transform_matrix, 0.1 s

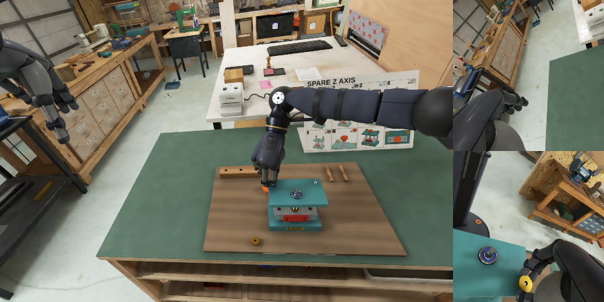R 527 -152 172, 0 0 -100, -56 83 0, 17, tips 15 31 125, 24 64 125, 6 63 125, -10 43 56, -22 42 51. L 584 222 497, 0 0 -100, -100 0 0, 96, tips 15 12 123, 21 -106 124, 4 -106 125, -13 -107 122, -28 -104 102. Base. Camera 188 97 646, 72 -26 -64, -44 -89 -13
right matrix: -0.830 -0.557 -0.002 0.527 -0.557 0.830 0.001 -0.152 0.001 0.002 -1.000 0.172; gripper: 0.017; thumb: 0.015 0.031 0.125; index: 0.024 0.064 0.125; middle: 0.006 0.063 0.125; ring: -0.010 0.043 0.056; little: -0.022 0.042 0.051
left matrix: 0.000 -1.000 0.000 0.584 -1.000 0.000 -0.001 0.222 0.001 0.000 -1.000 0.497; gripper: 0.096; thumb: 0.015 0.012 0.123; index: 0.021 -0.106 0.124; middle: 0.004 -0.106 0.125; ring: -0.013 -0.107 0.122; little: -0.028 -0.104 0.102
base: 0.000 0.000 0.000

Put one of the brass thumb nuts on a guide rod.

right matrix: -0.880 -0.475 -0.002 0.527 -0.475 0.880 0.001 -0.153 0.001 0.002 -1.000 0.172; gripper: 0.003; thumb: 0.015 0.043 0.121; index: 0.023 0.060 0.124; middle: 0.006 0.057 0.123; ring: -0.011 0.043 0.056
left matrix: 0.000 -1.000 0.000 0.584 -1.000 0.000 0.000 0.221 0.000 0.000 -1.000 0.497
